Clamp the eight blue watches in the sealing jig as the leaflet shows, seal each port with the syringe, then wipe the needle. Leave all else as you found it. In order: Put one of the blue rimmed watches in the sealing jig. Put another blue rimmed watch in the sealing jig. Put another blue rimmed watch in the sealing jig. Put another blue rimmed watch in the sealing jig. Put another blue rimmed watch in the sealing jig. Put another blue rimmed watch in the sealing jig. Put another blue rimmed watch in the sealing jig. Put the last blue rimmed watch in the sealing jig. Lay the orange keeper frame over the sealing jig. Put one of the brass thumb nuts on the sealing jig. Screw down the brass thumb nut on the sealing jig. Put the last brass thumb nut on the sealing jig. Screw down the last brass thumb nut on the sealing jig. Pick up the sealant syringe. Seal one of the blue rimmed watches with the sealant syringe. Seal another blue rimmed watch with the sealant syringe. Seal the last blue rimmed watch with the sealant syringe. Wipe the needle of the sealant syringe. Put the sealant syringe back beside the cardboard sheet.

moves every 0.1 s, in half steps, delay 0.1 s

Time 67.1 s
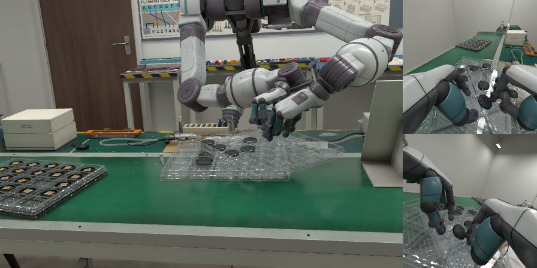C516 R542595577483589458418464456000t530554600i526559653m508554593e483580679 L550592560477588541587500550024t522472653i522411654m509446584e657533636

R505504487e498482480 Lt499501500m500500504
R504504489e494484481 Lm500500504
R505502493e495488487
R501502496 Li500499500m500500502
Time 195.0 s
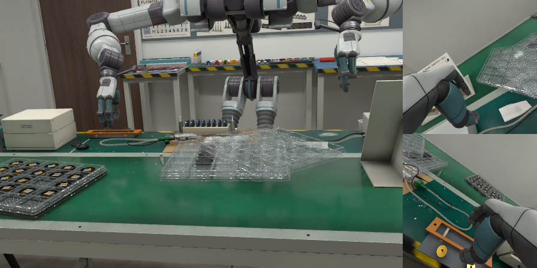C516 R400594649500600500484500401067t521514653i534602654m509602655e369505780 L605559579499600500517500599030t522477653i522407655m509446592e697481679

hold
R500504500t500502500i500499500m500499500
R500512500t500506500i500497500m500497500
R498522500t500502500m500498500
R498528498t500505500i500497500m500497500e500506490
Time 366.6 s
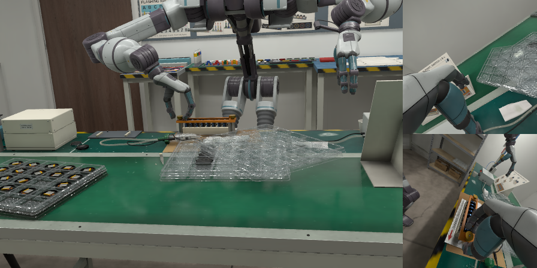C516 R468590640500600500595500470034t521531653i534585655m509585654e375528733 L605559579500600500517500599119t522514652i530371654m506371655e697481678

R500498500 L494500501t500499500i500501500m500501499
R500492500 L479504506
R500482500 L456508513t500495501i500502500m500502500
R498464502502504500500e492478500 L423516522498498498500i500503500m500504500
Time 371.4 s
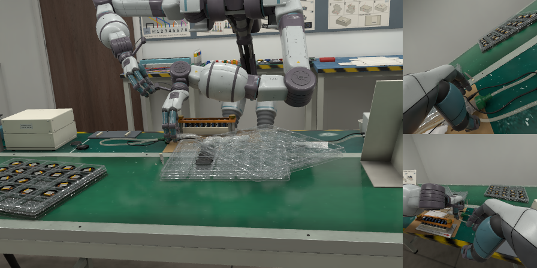C516 R437570671556582490483500401050t521523653i534594655m509593655e374480800 L464603610502598482514518597069t521487653i530397654m506398654e581568632

hold
hold
hold
hold
L502500500t500499500i500501500m500500501
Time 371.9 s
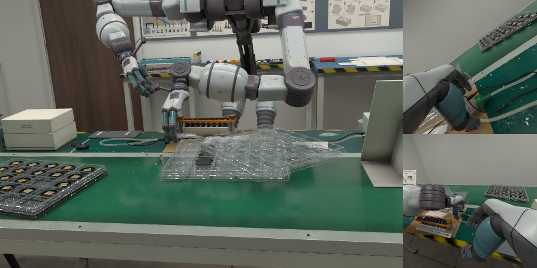C516 R437570671556582490483500401050t521523653i534594655m509593655e374480800 L464603610502598482514518597070t521487653i530397654m506397654e581569632

L502500502t500497500i500502500
L502500502t501493500i500505500m500502500
L505502503t500497500i500503500m500503499
Lt500500501i500501500m500501499
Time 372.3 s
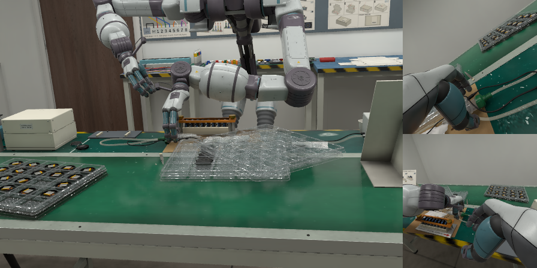C516 R437570671556582490483500401050t521523653i534594655m509593655e374480800 L464603611502598482514518597064t522483653i530401654m506398655e581569632

L505502503t500497500i500502500m500502500
Lt500499500i500501500
L505500503t500496500i500505501m500504501
Lt500496500i500504500m500505500
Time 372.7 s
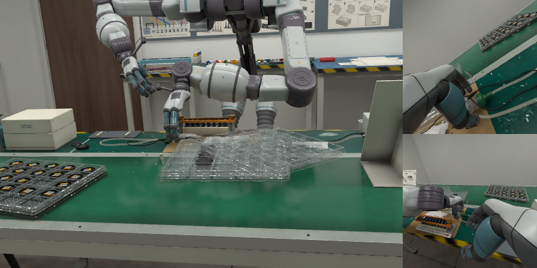C516 R437570671556582490483500401050t521523653i534594655m509593655e374480800 L465603611501598482514518597060t522481653i530403655m506400655e582569632

L502500502m500505500
Lt500499500i500502500m500501500
L502502500t500495500i500504500m500502500
Lt499501500i499500500m500501500
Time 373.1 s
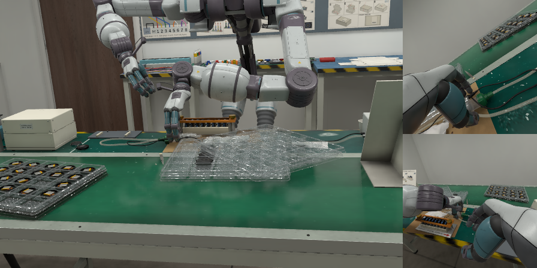C516 R437570671556582490483500401050t521523653i534594655m509593655e374480800 L465603611502598482514518597053t522478653i530407655m506403655e582569632

Lt499500500i500499500m500503500
L500500500
hold
Lm499502500
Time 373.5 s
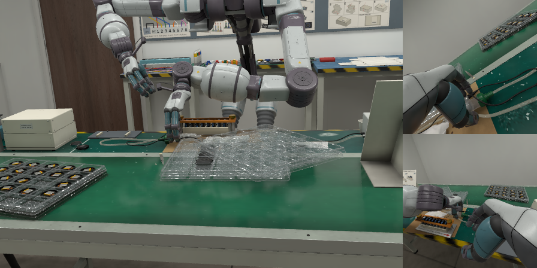C516 R437570671556582490483500401050t521523653i534594655m509593655e374480800 L466603611502598482514518597051t521478653i530407655m506406655e583569632

hold
L500496502
L500492502
L498488502504498499500
L495488503508498498500m500500499
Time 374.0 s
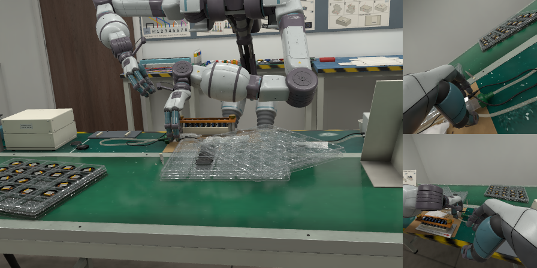C516 R437570671556582490483500401050t521523653i534594655m509593655e374480800 L466603612502598482514518597051t521478653i530407655m505407655e582569632

L494492501508500498500
L496500501506500499500m500499500
L498508500
L500514500
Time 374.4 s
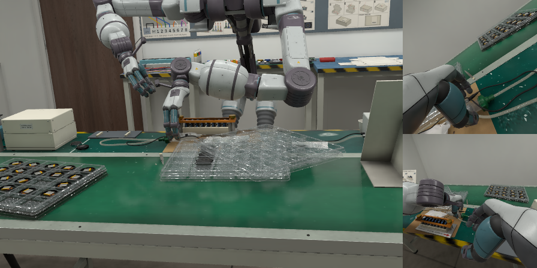C516 R437570671556582490483500401050t521523653i534594655m509593655e374480800 L465601612503599487513513598051t521478653i530407655m505407654e581569632

L500514498
L500510498e504498497
L500506500
L500502500
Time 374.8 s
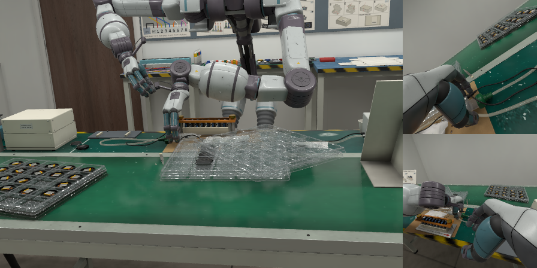C516 R437570671556582490483500401050t521523653i534594655m509593655e374480800 L465604612503599487513512598051t521478653i530407655m505406654e581569632

hold
Lm501500500
hold
L500500500498502500500
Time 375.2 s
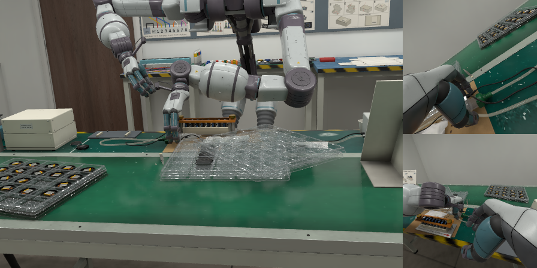C516 R437570671556582490483500401050t521523653i534594655m509593655e374480800 L465604612503599487513512598051t521478653i530407655m506406654e581569632

L500498502494502501500
L501498504488504502500
L501498506484504503500
L501498506486504503500
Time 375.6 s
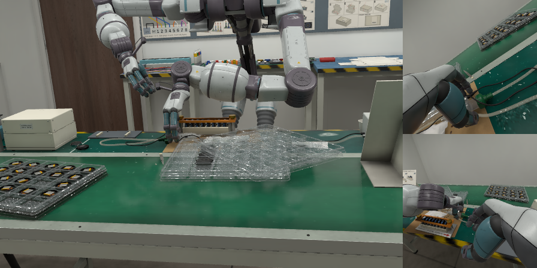C516 R437570671556582490483500401050t521523653i534594655m509593655e374480801 L465604612502599483515517597051t521478653i530407655m506406654e582569632

L501498504488504502500
hold
hold
hold
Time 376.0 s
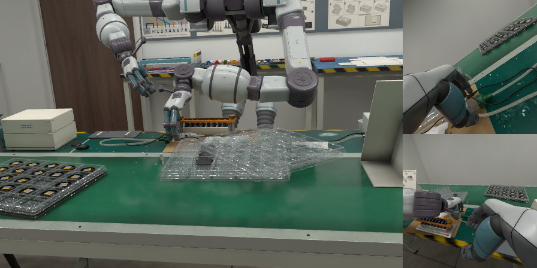C516 R437570671556582490483500401050t521523653i534594655m509593655e374480800 L465603613499597475517525595051t521478653i530407655m506406654e583569632

hold
Lt500502500i500498500m500498500
L500498500
hold
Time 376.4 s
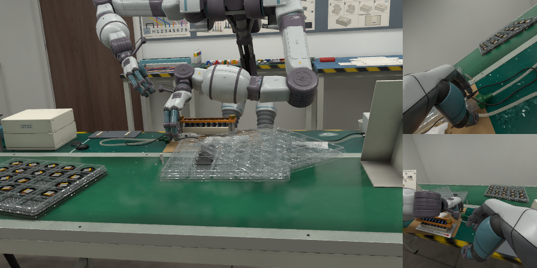C516 R437570671556582490483500401050t521523653i534594655m509593655e374480800 L465603613499597475517525595053t521479653i530406655m506405654e583569632

hold
Lt500502500i500498500m500498500
L500498500t500503500i500497500
L500494502i500498500
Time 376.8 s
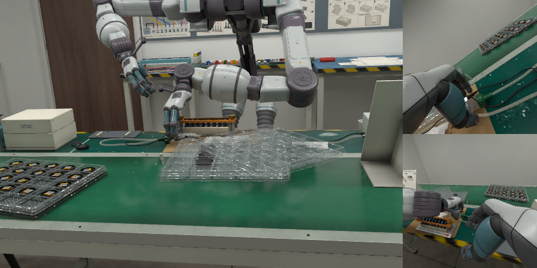C516 R437570671556582490483500401050t521523653i534594655m509593655e374480800 L465603613499597475517525595056t521480653i530404655m506403655e583569632

L500488502504500499500i500498500m500498500
L502482502508500498500i500499500m500499500e494490491
L502474500512500498500
L504472499512498498500t501499500i500501500m500501500
